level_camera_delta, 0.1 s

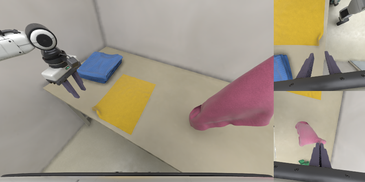R 351 76 197, 22 91 36, 46 -42 78, 3. L -284 385 316, 0 100 0, -28 0 -96, 40. Base. Head 0 50. Camera 1367, 0 77 64, 100 0 0

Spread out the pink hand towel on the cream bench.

R499499502500500500502 L502500502500501500500 B500500496
